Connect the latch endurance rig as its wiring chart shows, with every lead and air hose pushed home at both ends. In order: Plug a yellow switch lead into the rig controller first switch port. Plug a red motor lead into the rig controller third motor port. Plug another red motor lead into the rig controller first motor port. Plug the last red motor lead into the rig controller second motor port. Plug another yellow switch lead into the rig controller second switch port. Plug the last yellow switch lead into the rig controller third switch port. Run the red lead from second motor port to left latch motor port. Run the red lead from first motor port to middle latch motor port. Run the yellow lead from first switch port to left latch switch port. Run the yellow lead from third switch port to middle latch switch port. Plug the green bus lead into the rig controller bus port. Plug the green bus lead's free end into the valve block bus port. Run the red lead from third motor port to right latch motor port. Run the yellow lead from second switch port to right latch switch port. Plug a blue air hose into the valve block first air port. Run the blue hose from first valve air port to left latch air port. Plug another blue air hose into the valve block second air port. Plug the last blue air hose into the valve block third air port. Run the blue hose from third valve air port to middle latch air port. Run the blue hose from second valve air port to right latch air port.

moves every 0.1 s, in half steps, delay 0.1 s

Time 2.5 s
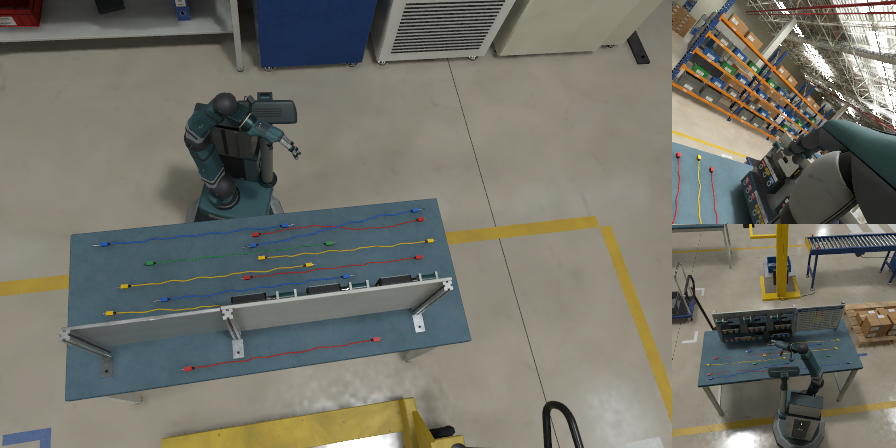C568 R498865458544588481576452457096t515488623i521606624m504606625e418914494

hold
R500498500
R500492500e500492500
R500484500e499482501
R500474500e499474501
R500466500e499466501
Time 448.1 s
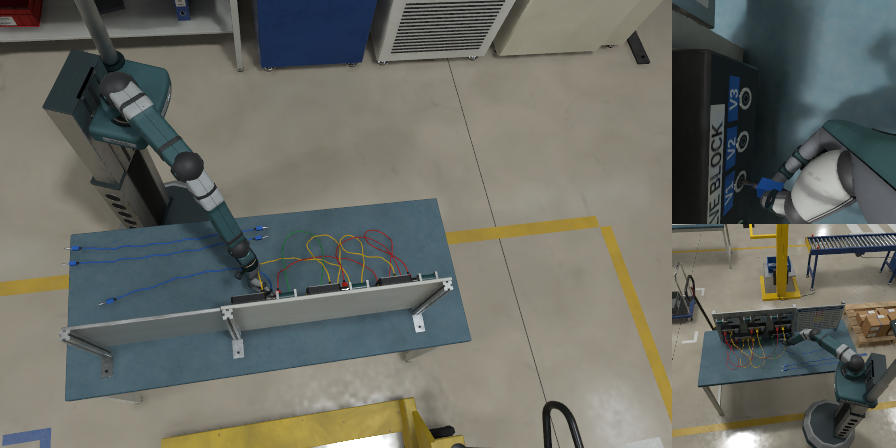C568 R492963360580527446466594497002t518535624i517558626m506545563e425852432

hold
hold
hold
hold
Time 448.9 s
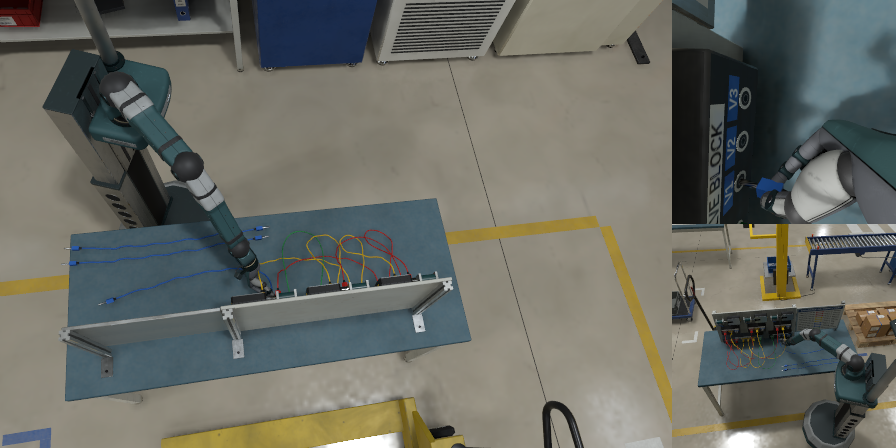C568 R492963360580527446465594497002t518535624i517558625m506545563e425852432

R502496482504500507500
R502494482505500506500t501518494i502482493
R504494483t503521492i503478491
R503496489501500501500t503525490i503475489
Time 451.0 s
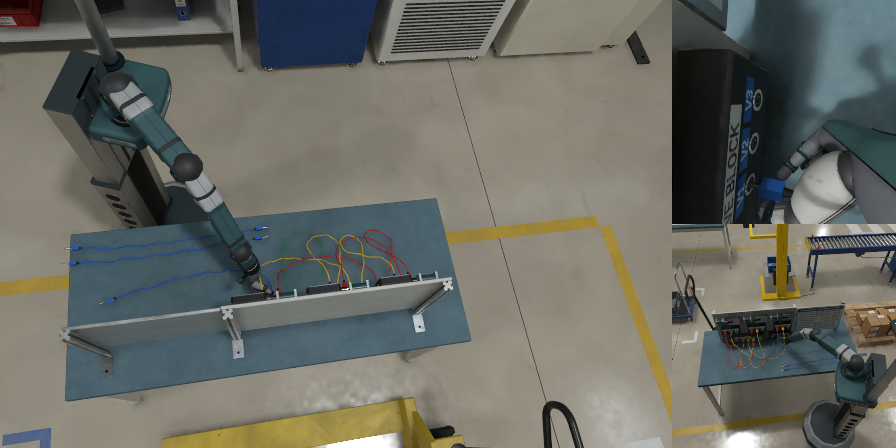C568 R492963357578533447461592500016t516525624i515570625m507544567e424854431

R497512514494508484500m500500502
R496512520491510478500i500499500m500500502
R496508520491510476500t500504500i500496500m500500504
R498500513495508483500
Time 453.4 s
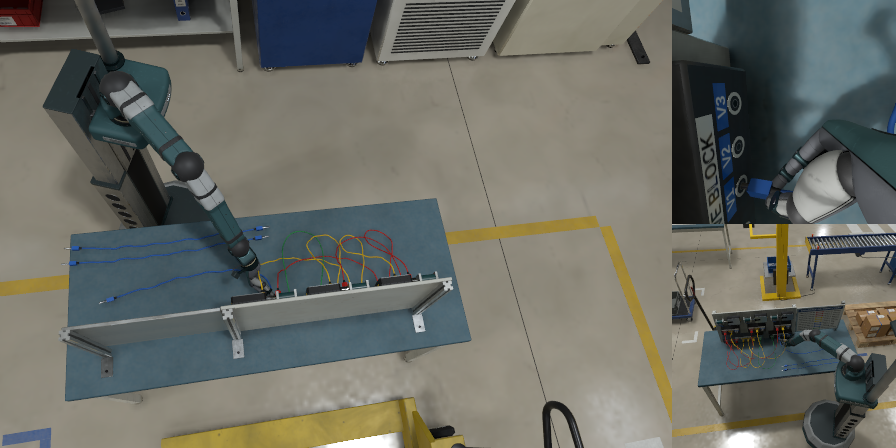C568 R491963360576523439473596502000t513537623i516555625m507544567e425854432

R504496478t504508498i502489497m500501498
R502494485t503508498i501490497
Rt502505499i500493498m500500502
Rt503505499m500499503
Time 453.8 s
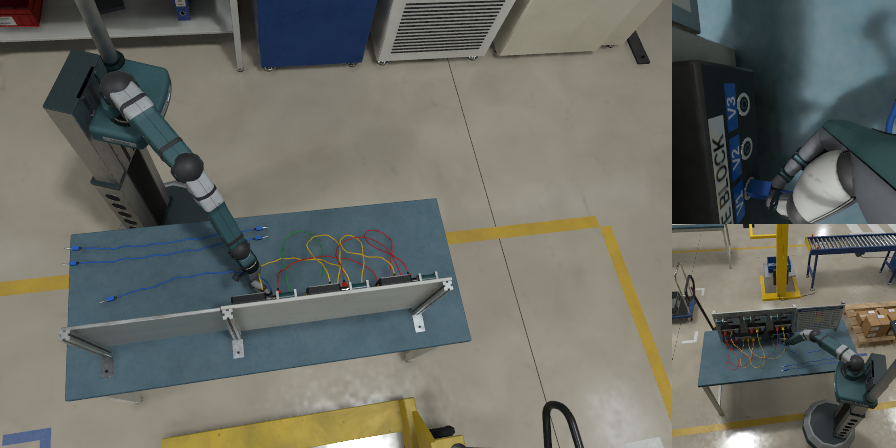C568 R492963357576523439472596503000t513537624i516555626m507545565e424855431

hold
R505494487499500499500m500500502
hold
R503498492
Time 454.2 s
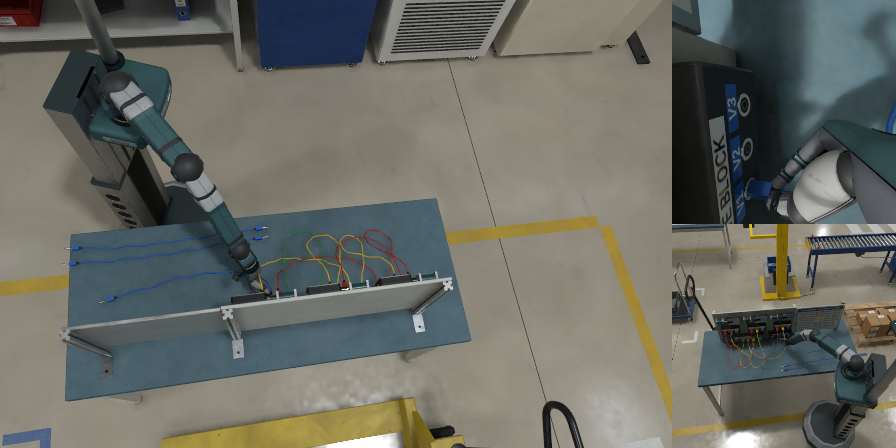C568 R492963357576524439472596503000t512537624i516556626m507544568e424855431

R501498499500500500500m500500501
R500498500t503503499i501496498m500500502
Rt503497500i500503499m500499503
Rt502492501i499509500m500499504
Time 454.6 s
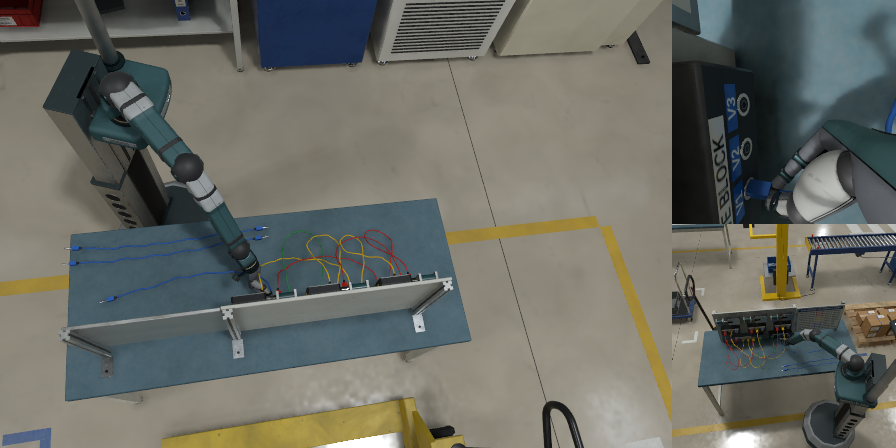C568 R492963357576524439472596503000t513536624i516555626m507544569e425854431

R500500500t502492501i499510500
Rt501493500i499508500m499500502
Rt501497500i500503500m499501502
R501500501t500499500
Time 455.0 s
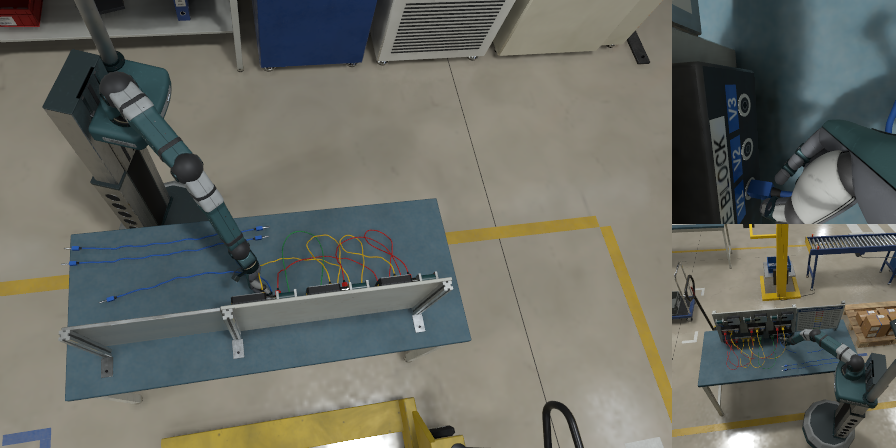C568 R492963357576524439472596503010t515529625i515565625m507543573e425854431

Rm500500501
hold
R499500499
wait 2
R478494520
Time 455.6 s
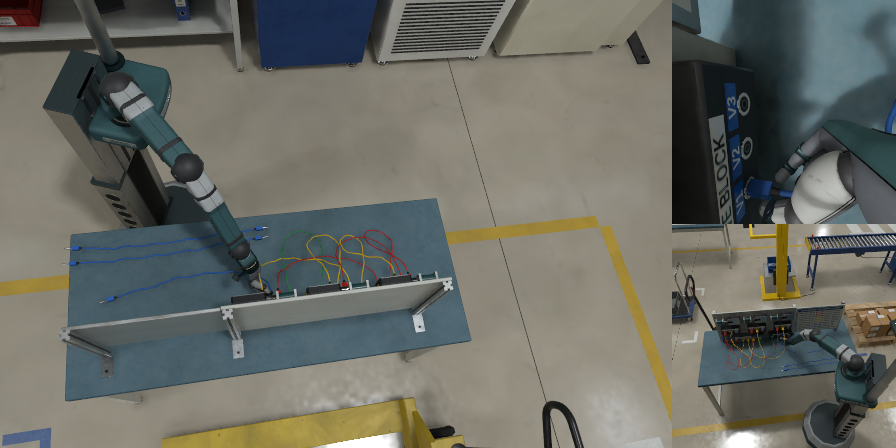C568 R492963357576524439472596503012t515527625i516566625m506543575e425855431

R452488536499498501500t500502500i500499500
R426484532490492507500t500501500
R410490517482484513500t500501500
R398494501476476522500
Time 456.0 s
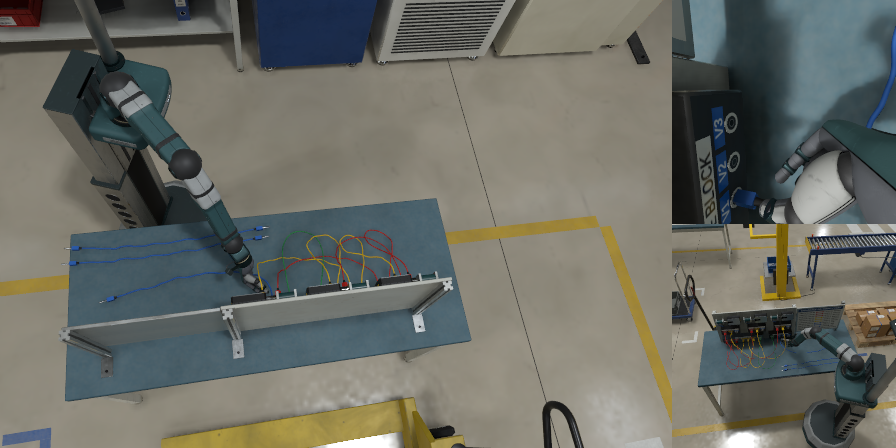C568 R483961363577523440470595499011t515529625i516565625m506543575e424846430

R396498490472472529500
R400498486470470533500
R404498488470470533500
R410498488472470534500
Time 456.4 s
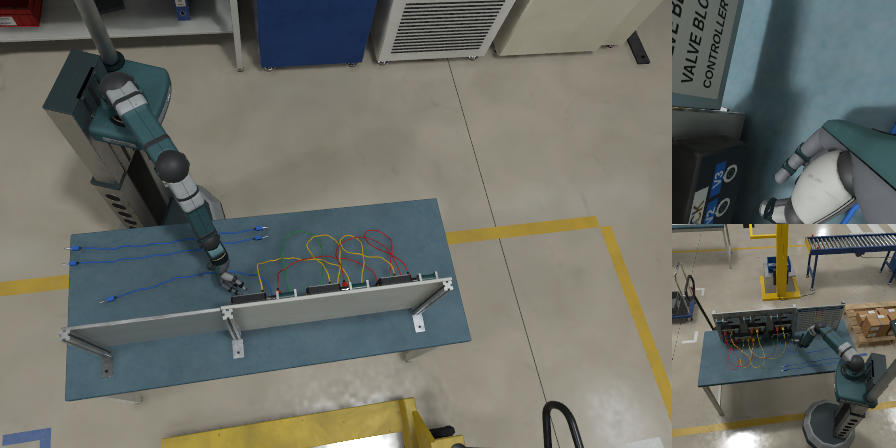C568 R462961363582529451455585474010t515529625i516565625m506543575e415840424

R413498491473470536500
R414498492474472537500
R415498494476472536500
R417498492476472539500
